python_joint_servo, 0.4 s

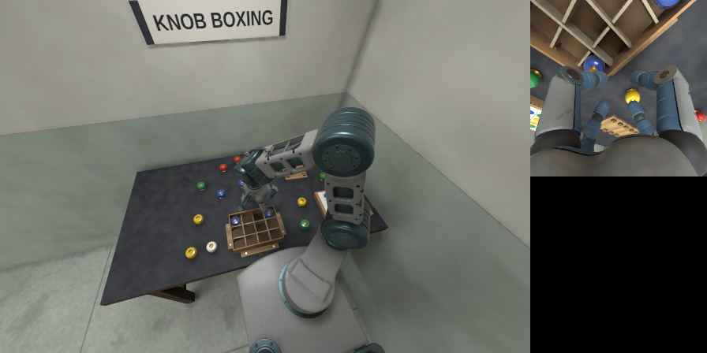R joints 57 -106 12 126 19 43 40, 408 33 95, 16 -18 -97, 99 -4 17, 54, tips 0 -36 158, 36 0 157, 0 37 158, -37 0 158. Torso joints 573. Base. Camera 13 140 740, 61 -19 -77, -30 -95 0
arm.servo_j([0.988, -1.856, 0.209, 2.194, 0.325, 0.747, 0.703])
arm.gripper.move(0.054)
arm.move_thumb(0.000, -0.036, 0.158)
arm.move_index(0.036, 0.000, 0.157)
arm.move_middle(0.000, 0.037, 0.158)
arm.move_ring(-0.037, 0.000, 0.158)
torso.move(0.573)
base.move(0.000, 0.000, 0.000)

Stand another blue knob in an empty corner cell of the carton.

arm.servo_j([0.868, -1.512, 0.405, 1.864, 0.172, 0.855, 0.570])
